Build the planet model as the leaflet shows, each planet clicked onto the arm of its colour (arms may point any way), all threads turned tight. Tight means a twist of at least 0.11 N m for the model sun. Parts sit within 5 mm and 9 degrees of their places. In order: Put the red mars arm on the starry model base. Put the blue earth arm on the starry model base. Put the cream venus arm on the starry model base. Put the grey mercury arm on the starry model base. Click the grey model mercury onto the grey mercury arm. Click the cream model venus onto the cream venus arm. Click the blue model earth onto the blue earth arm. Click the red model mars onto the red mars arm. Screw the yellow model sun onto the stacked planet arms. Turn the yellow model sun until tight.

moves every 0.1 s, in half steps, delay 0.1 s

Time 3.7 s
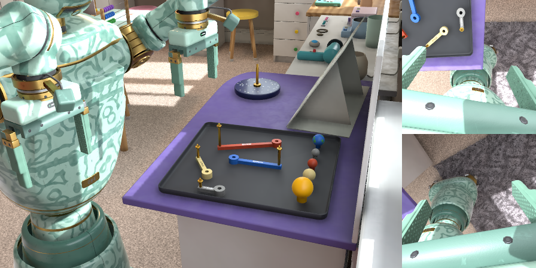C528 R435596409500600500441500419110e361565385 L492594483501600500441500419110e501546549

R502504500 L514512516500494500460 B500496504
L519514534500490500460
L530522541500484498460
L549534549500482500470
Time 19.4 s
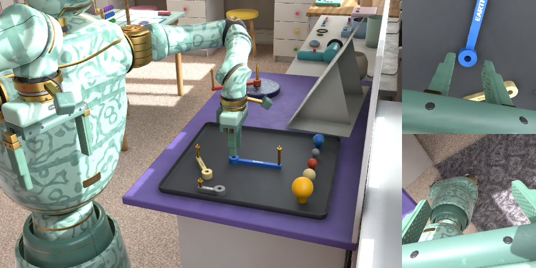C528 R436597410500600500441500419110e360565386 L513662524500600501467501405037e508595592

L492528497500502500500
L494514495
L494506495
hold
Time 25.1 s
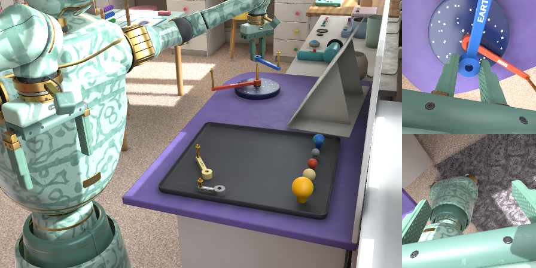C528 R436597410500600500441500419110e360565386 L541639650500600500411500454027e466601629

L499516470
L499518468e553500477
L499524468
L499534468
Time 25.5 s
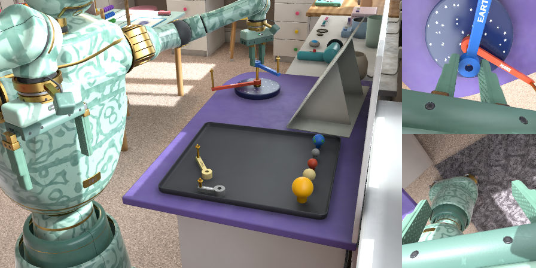C528 R436597409500600500441500419110e360565386 L541644650500600500412500453027e465603629

L499540468498510500500
L497544468
L497536468
L497524468
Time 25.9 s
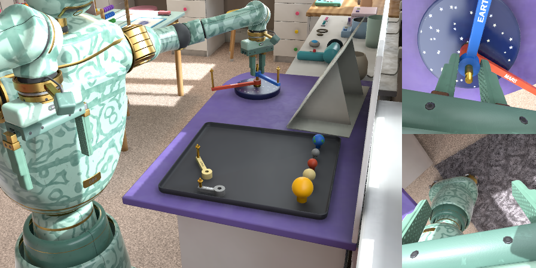C528 R436597410500600500441500419110e360565386 L541654650500600500412500453027e464606629

L497510466
L497504466
L497500466498512500500
hold
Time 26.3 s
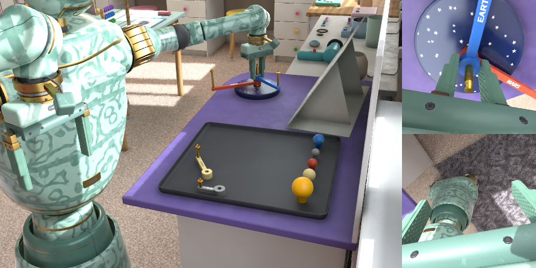C528 R436597409500600500441500419110e360565386 L541656650500600500412500453027e464606629

hold
L497498466498512500513
hold
hold
hold
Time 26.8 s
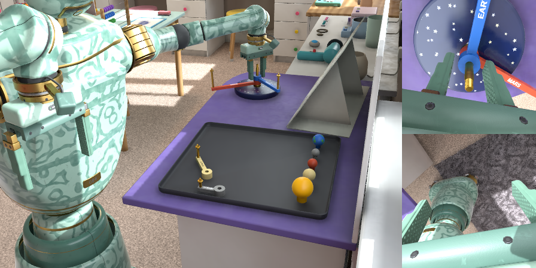C528 R436597410500600500441500419110e360565386 L540656651500600500411500453040e464606629

L502488462e563488476
L500468464e561482478
L500442464498510498500e560472480
L500420464500512498500e567466479
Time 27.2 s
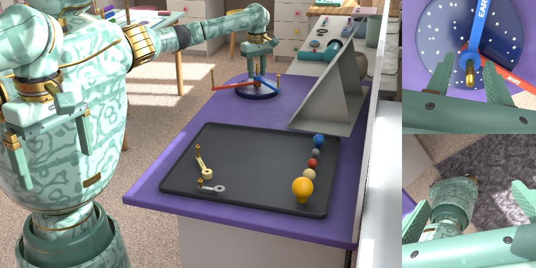C528 R436597410500600500441500419110e360565386 L540653651500600500412500453040e464606629

L497408455
L486410438
L476428415
L469460394
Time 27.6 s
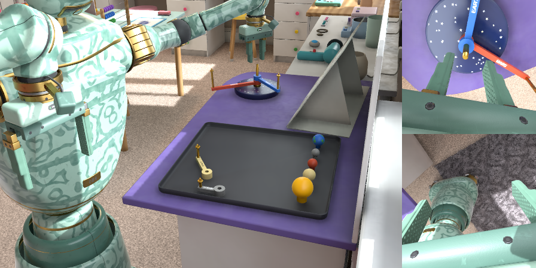C528 R436597410500600500441500419110e360565386 L539635647501600500411501454040e463600630

L462488382498508502500
L460498379
L458500377498508502500
L458500377e531500491
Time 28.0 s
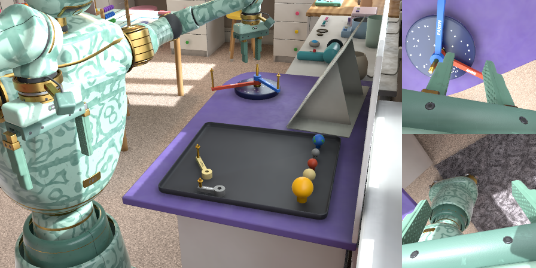C528 R436597410500600500441500419110e360564386 L532632626500600501410501456040e456597633

L458500379496506502500e537504490
L458500381496506502500e548498487
L460500383496506502500e554494485
L460498383e558494484
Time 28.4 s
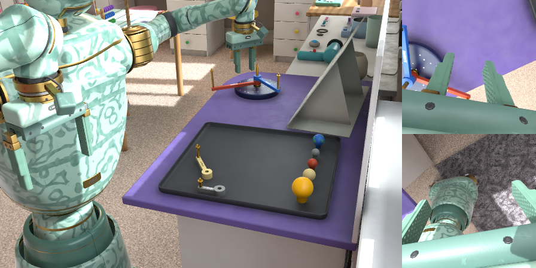C528 R436597410500600500441500419110e360565386 L526633604500600501408501460040e456596633

L460498383498504502500e562494482
L460498383498504502500e571496477
L460498381498504502500e579494470
L458496383498504502500e582492466
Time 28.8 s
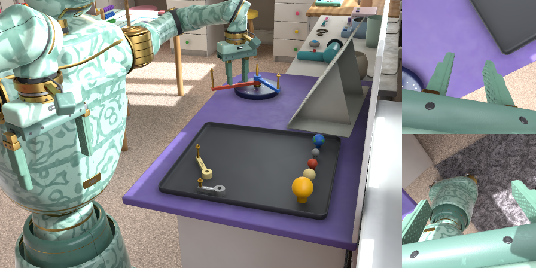C528 R436597410500600500441500419110e360565386 L518633581500600501407501463040e464593630

L462498380498504502500e589494457
L472498377498504502500
L476498377498504502500
L472498379498504502500
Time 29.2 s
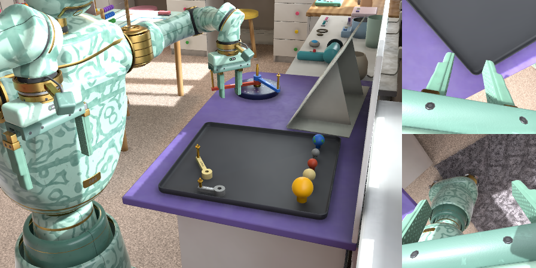C528 R436597410500600500441500419110e360565386 L512634555500600501406501466040e488590617

L464498382498504502500
L456500381498502502500
L447502384498502502500e558494420
L441502389
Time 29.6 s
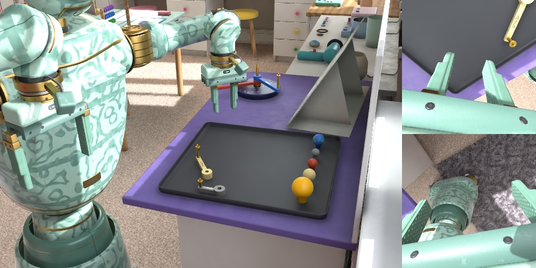C528 R436597410500600500441500419110e360565386 L506634532500600501405501470040e506587596

L441512393498502502500
L448534396
L463558412498504502500
L476572441
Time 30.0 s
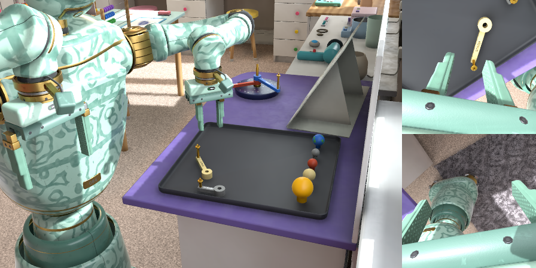C528 R436597410500600500441500419110e360565386 L497638514500600501404501471040e514586577

L485570466498502502500
L490556483
L493536491
hold
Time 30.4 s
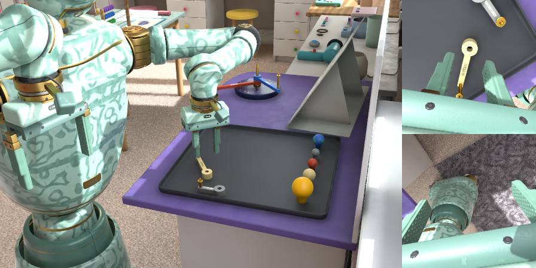C528 R436597410500600500441500419110e360565386 L495652506500600501404500472040e516595569

L492504495
hold
hold
L490522497500500500497
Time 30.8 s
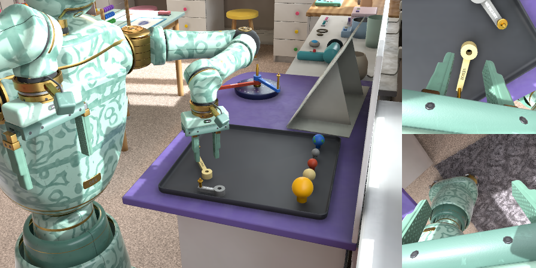C528 R436597410500600500441500419110e360565386 L495654506500600500404500473040e516595569

L490544497
L490554497
L492548497
L492538497500502500500
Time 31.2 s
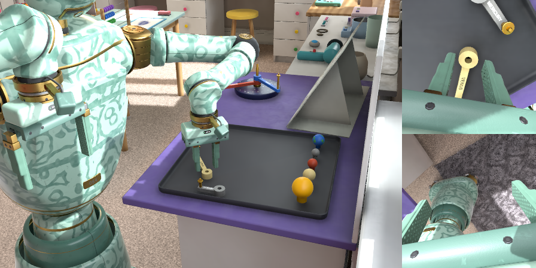C528 R436597410500600500441500419110e360565386 L494664507500600500404500473037e515602569

L492526497
L492512495
hold
L492500495
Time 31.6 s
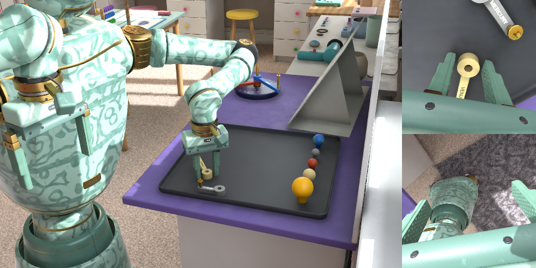C528 R436597410500600500441500419110e360565386 L494667507500600500404500474037e515604570

hold
L492500495500500502480
hold
hold
hold
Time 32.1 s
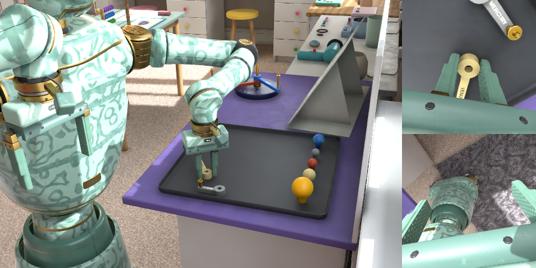C528 R436597410500600500441500419110e360565386 L494667507500600500404500474027e515604570

L494496497
L494480497
L492458497
L492434495
L494416497502498500500
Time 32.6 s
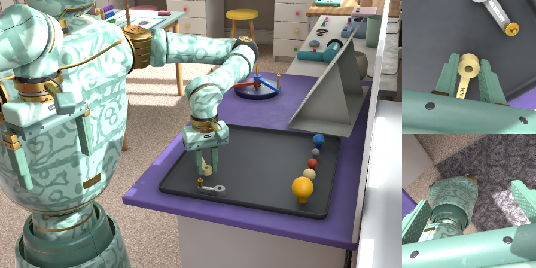C528 R436597410500600500441500419110e360565386 L494663507500600500404500474027e515601570

L497402508502490500500
L502400522502480500500
L511410547500470500500
L521430569500464502500
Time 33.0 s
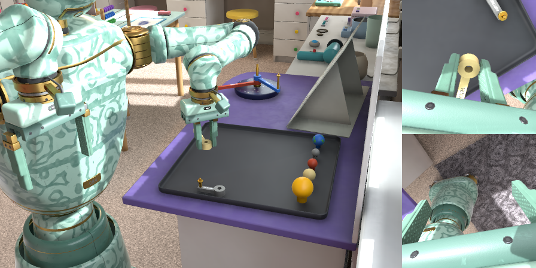C528 R436597410500600500441500419110e360565386 L495644510500600500406500467027e515588573

L536456584500460502500
L545478589502460500500
L545490593502460500500
L540494597502460500500
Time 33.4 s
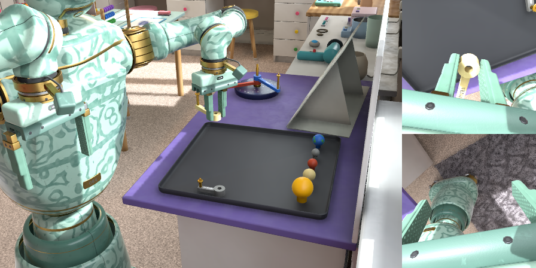C528 R436597410500600500441500419110e360565386 L504633530500600499420499439027e503586600

L532496604502460500500
L521496607502460500500
L513494608502458500500
L509494609502458500500
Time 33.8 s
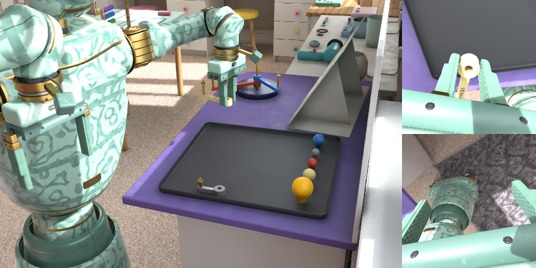C528 R436597410500600500441500419110e360565386 L511633552499600499441499419027e485592619

L517494610502458500500
L525496607502460500500
L529496606502460500500
L531496608502458500500
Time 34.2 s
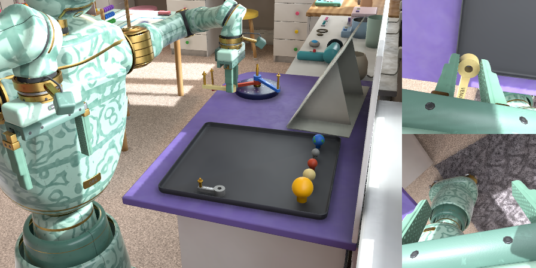C528 R436597410500600500441500419110e360565386 L515633572499600499464499407027e470594628

L531496608500458498500e473510509
L531496610500458498500e490516503
L531496608500460500500e506512499
L531496608500460500500e521508494
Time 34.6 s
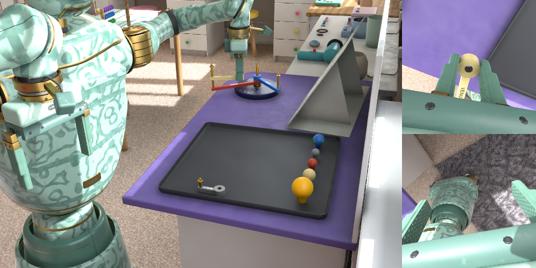C528 R436597410500600500441500419110e360565386 L524633598500600499496499400027e457595633

L531498608500460498500e531510491
L529498606502460498500e541510488
L529498606502460500500e558506484
L530498602500462500500e566502481
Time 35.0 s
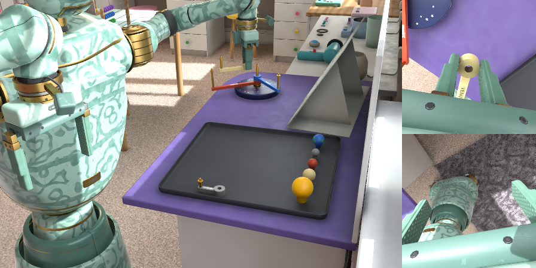C528 R436597410500600500441500419110e360565386 L530632618500600499521499402027e455595633

L532498598500462498500e579502476
L531498592502464498500e587498471
L530496581502464498500e598498464
L526498563502468498500
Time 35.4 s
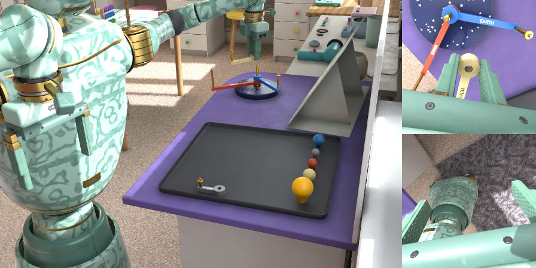C528 R436597410500600500441500419110e360565386 L538632639500600499547500412027e461594631

L519504534504476498500
L511506509504486496500
L505502490502498496500
hold
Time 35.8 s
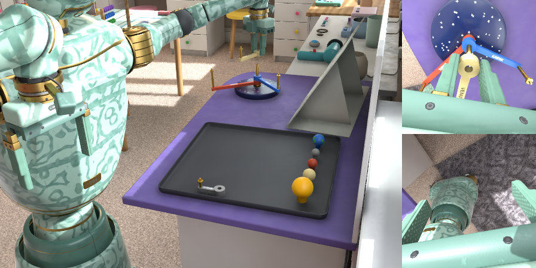C528 R436597410500600500441500419110e360565386 L542634654500600500568500427027e467594629

hold
hold
hold
L506490462502514498500
L504496456
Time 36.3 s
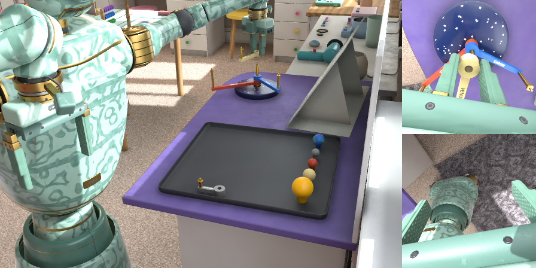C528 R436597410500600500441500419110e360565386 L542634655500600500569500428027e467594629

L500506444502512498500
L496514441
L497520447500514498500
L500522456
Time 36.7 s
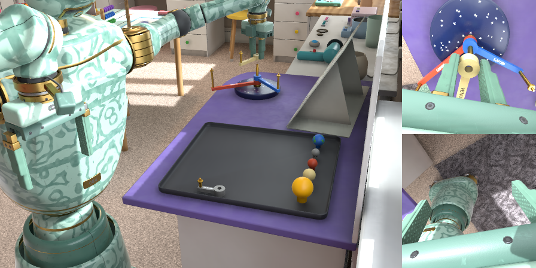C528 R436597410500600500441500419110e360565386 L541638651500600501570500428027e464595630

L502522462
L501520466
L499520466498512500500
L499530466
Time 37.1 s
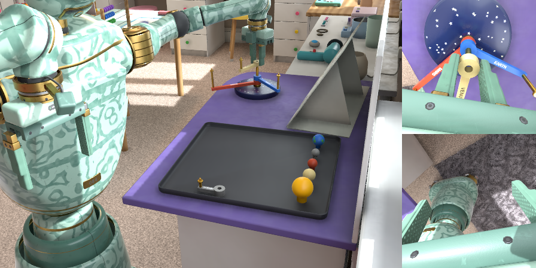C528 R436597410500600500441500419110e360565386 L541643650500600501569500428027e464595630

L500544464e563512476
L498546462
L498528460
L498512460
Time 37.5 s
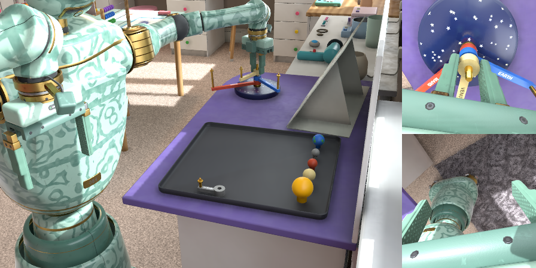C528 R436597410500600500441500419110e360565386 L541652651500600501569500428027e463598631

L498504460496512502500
hold
hold
hold
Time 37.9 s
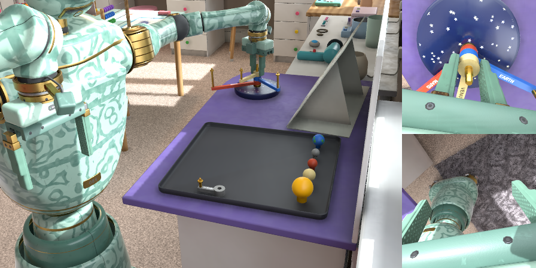C528 R436597410500600500441500419110e360565386 L541652651500600500569500428027e463598630

L498500460498514500513
hold
hold
hold
L500490462
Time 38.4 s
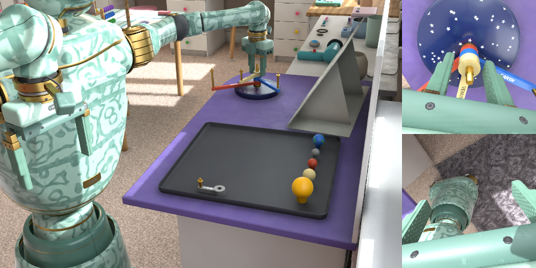C528 R436597410500600500441500419110e360565386 L541652651500600501569501428040e463598630

L500468462
L500442462498518498500
L500422462500530498500
L494420445500540500500
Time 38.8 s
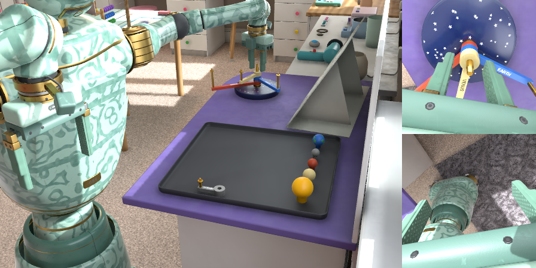C528 R436597410500600500441500419110e360565386 L541644651500600500567500426040e463596631

L484436416500548500500e546492483
L475458393500552500500e533500487
L470480380500554500500e531504489
L468496376500554500500e531508489
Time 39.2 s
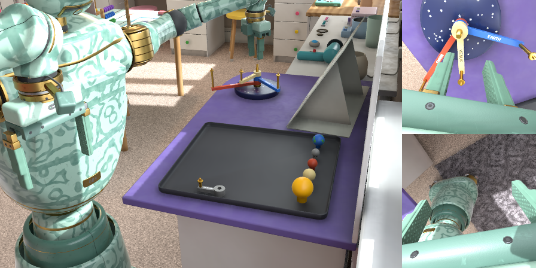C528 R436597410500600500441500419110e360565386 L537632638500600500544500410040e460595632

L469498374498552500500e539506488
L466500376498552502500e544504486
L466500376498552502500e550502485
L468500378498550502500e554502483
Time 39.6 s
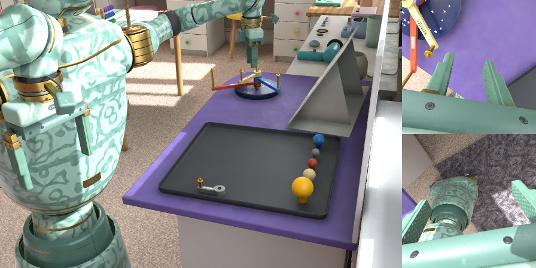C528 R436597410500600500441500419110e360565386 L533632617500600501514501401040e458595632

L468498380498550500500e560504480
L466498382498550502500e567504477
L468498382498548502500e571500473
L468498380498548502500e575498470
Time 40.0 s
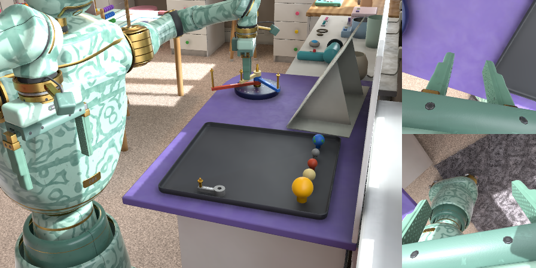C528 R436597410500600500441500419110e360565386 L527633593500600501478501402040e463595631

L466498382498548502500e578496464
L466496382498548502500e578492460
L466496380498548502500
L466498380498548502500
